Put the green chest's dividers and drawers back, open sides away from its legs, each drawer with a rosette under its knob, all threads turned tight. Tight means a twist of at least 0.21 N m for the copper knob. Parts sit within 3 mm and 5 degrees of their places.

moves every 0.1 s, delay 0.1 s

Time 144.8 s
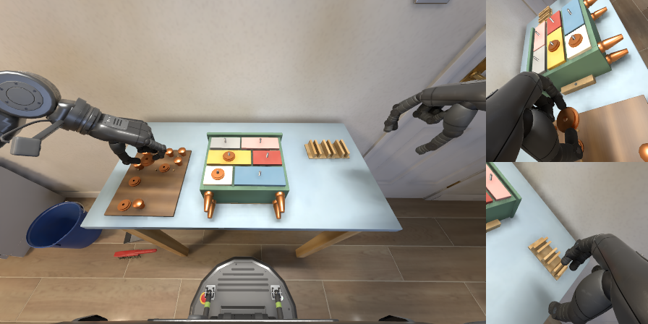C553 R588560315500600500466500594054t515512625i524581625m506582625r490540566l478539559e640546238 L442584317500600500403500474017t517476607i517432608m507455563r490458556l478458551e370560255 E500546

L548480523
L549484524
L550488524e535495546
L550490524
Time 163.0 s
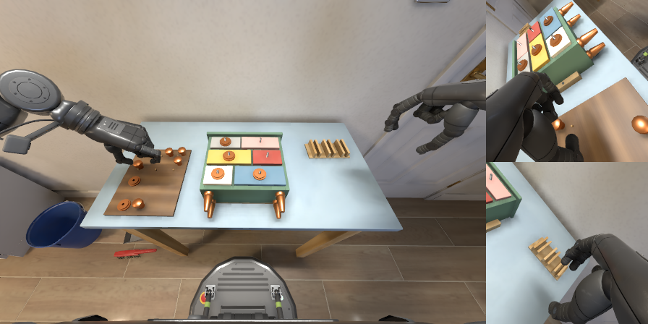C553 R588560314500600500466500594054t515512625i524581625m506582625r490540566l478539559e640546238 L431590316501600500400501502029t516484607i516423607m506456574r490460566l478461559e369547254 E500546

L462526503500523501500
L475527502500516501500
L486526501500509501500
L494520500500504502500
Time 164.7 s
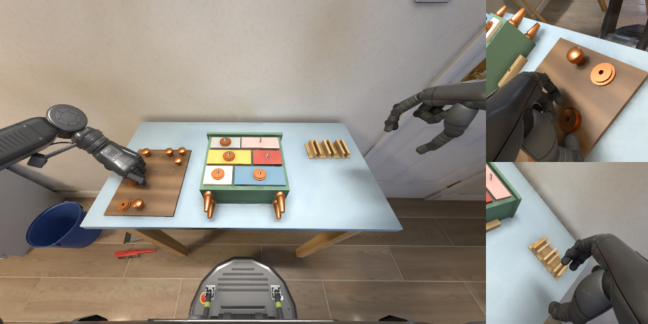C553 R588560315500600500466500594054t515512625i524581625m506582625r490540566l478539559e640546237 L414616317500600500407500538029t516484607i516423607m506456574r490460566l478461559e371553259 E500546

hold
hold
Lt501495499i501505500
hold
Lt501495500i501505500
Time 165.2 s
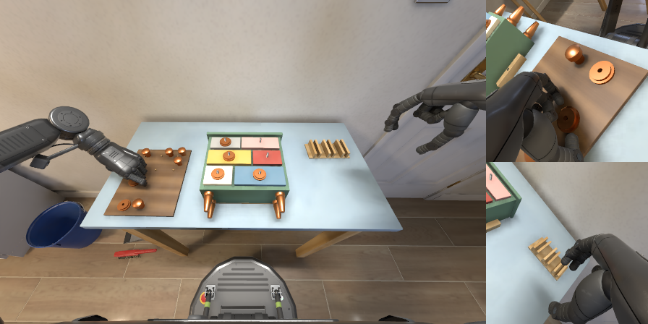C553 R588560315500600500466500594054t515512625i524581625m506582625r490540566l478539559e640546237 L414616317500600500407500538026t516481606i517425607m506456574r490460566l478461559e371554259 E500546

Li500505500
Lt500498500i500505500
Li500505500
Lt500498500i500505500
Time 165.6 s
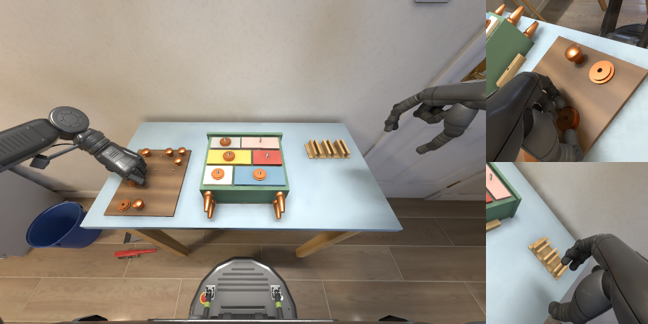C553 R588560315500600500466500594054t515512625i524581625m506582625r490540566l478539559e640546237 L414616317500600500407500538019t517477606i517431607m506456574r490460566l478461559e371554259 E500546

Li500500501
Lt500496499i501504498m500500499r500500499l500500499
Lt501491497i502509496m501500497r500500497l501500497
Lt500492497
Lt500490497i502512495m500500497r500500497l501499497
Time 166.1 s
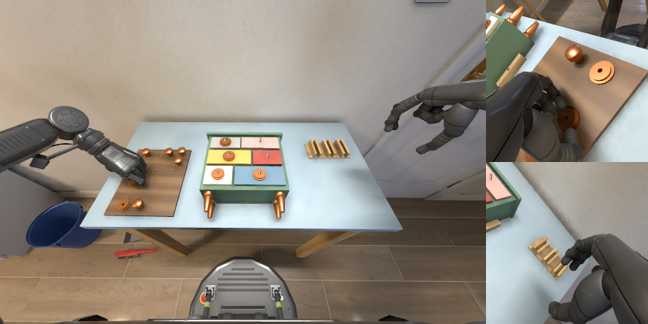C553 R588560315500600500466500594054t515512625i524581625m506582625r490540566l478539559e640546237 L414616317500600500407500538017t517476606i517432608m506456573r490460565l479461558e371554259 E500546

Lt500489497m500500497r500500497l500500498
Lt500489496i502513494m500500497l500500498
Lt500488496m500500497r500500497l500500498
Lt500489496i502512495m500500497l501499498
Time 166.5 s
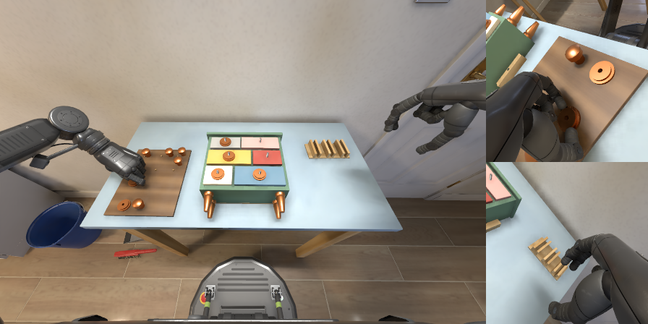C553 R588560315500600500466500594054t515512625i524581625m506582625r490540566l478539559e640546238 L414616317500600500407500538017t518476607i517432608m506456569r491460561l479461555e371554259 E500546

Lt500491497i502511496m500500497r500499497l501499498
Lt499489496i502512494m500500497l500499498
Lt499491497i502511495m500500497
Lt499489496i502513494m500499498r499499498
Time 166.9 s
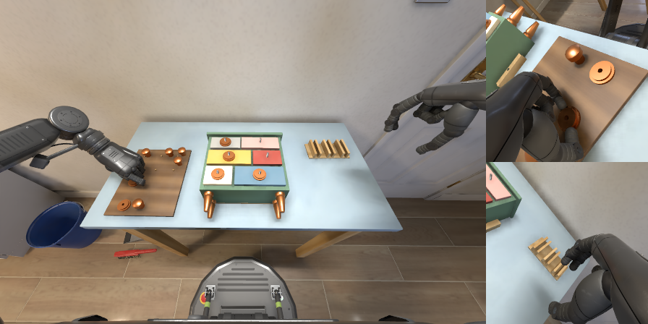C553 R588560315500600500466500594054t515512625i524581625m506582625r490540566l478539559e640546237 L414616317500600500407500538017t518476607i517432608m506456565r491459558l479460552e371554259 E500546

L500496499l500499499
L500491499t500487495i503514493m500499499r499499499
L500485500i503514493r500498499
L501480500
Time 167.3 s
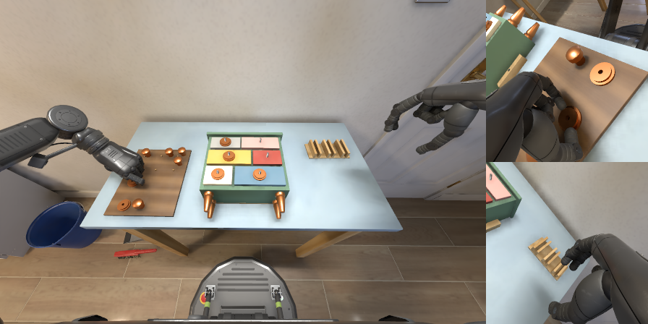C553 R588560314500600500466500594054t515512625i524581625m506582625r490540566l478539559e640546237 L414615317500600500407500538017t517476607i517432608m506455563r490458556l478459551e371553259 E500546

L505471501e500490500
L510462502500499499500e501488502
L518458504500497499500e502488504
L524460505500495500500
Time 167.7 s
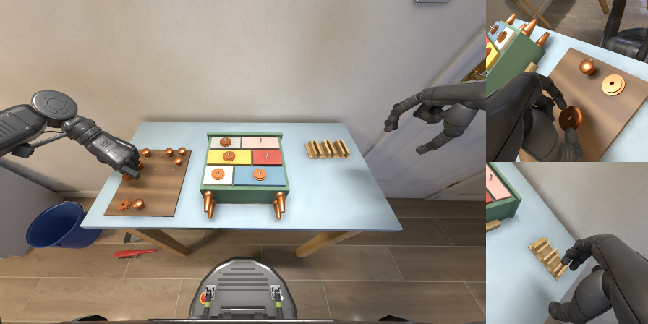C553 R588560315500600500466500594054t515512625i524581625m506582625r490540566l478539559e640546237 L416604318500600500407500537017t517476607i518433608m506455563r490457556l478458551e371550259 E500546

L532464506500494500500
L538466508500493500500
L545470509500492500500
L549474510500491500500e513487523
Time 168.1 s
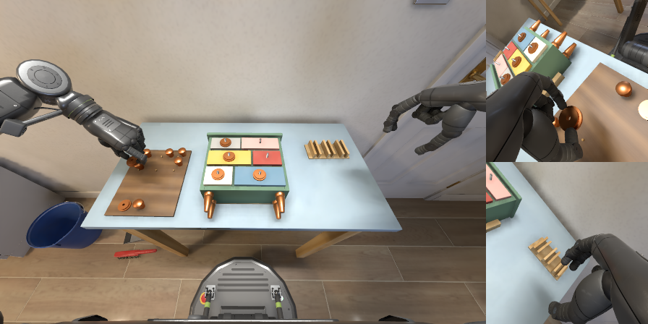C553 R588560315500600500466500594054t515512625i524581625m506582625r490540566l478539559e640546238 L428589321500600500404500530017t517476607i518433608m506455563r490457556l478458551e373547263 E500546

L551479510500490500500e515486524
L552482511500490500500e517487525
L553484511500490499500e520489527
L553487510500490499500e522489527
